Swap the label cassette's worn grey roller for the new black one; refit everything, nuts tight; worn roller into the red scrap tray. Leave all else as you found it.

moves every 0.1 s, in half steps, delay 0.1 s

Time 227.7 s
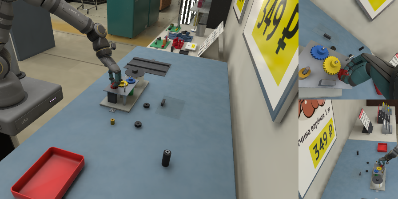C533 R471606441500600500568500427013t513526604i518553605m503550605e391519428

R501490498
R499474498
R499454498
R499438496
R495442483500506500500t500509498
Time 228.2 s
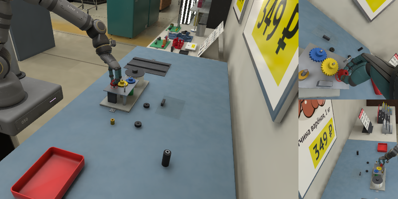C533 R471602441500600500568500427013t513526604i518552605m504550605e390519428

R490462463500514500500
R481490439500524500500i499494498
R473516418500534500500
R470540405500538500500t501509497m500496499
R468556399500540500500t501510497i500494498
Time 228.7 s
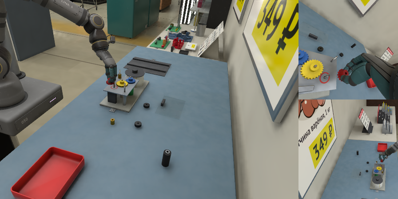C533 R469597433500600500559500419013t513526604i517552605m504550605e385517424

R468568399500540500500
R467576403500538500500
R470578413500536500500
R475576424499532502500t501511497i500493498m500496498
R480566443501524502500
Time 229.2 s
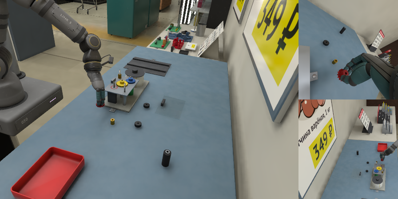C533 R461612411500600500532500405012t513526604i518552605m504550606e388518423

R487558460500516500500
R492548477
R497542488t501509498i499495499m500497499
R499530496t500504499i499497499m500498499
R499520498t499500500i500499500m501500500
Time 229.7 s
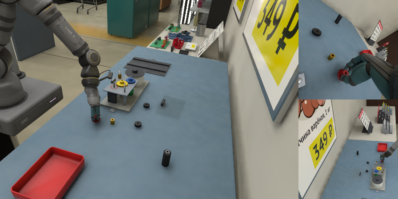C533 R459624404500600500523500403012t513526604i518553605m503550605e395521424

Rt500499500i500501500m500501500
Rt500499500i501502500m500502500
Rt500498500i500503500m500502500
R502500499t500498500i500503500m500503500
Rt500493500i500507500m500510500
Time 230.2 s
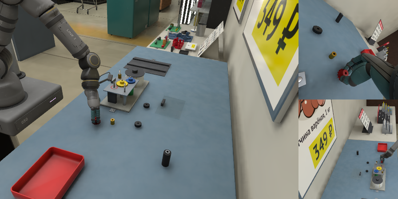C533 R459626404500600500523500403017t513524605i519554605m503552605e397521425

Ri500506500
hold
Ri499502500
R499496498
R499480498
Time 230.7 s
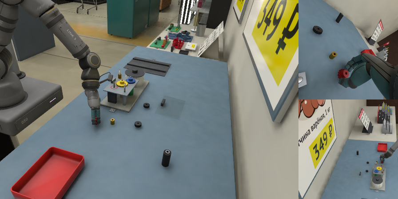C533 R459626404500600500523500403032t512517605i518561605m503562606e397521425

R501460502m500499500
R507438517500496500500i500499500
R515424533500488500500
R528416557500480500500
R535414575500474500500
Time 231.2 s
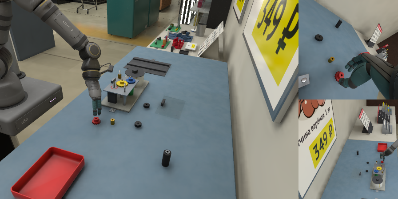C533 R460617407500600500525500403031t512517605i518561605m503561605e392519423

R541414588500470500500
R542416592500468500500t500501500
R545424597500466500500
R549438603500464500500
R551462608500460500500
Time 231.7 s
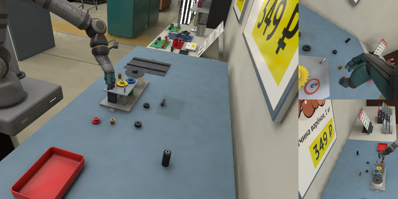C533 R469598427500600499547499412030t513518605i518561605m503561605e387518424

R550484607502460499500
R542510592502466499500
R532530570502476499500
R520542542
R510546520
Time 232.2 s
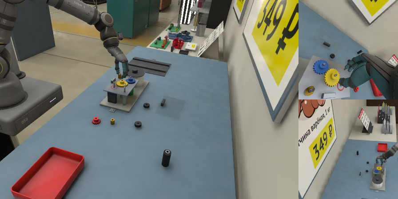C533 R478597446500600500566500425030t513518605i518561605m503561605e394521430

R504546505
R501540498t500503500i500497500m500497500
R501528496t500505500i500495500m500495500
R499516498t500505500i500495500m500494500
R499506498t500505500i500495500m500494500
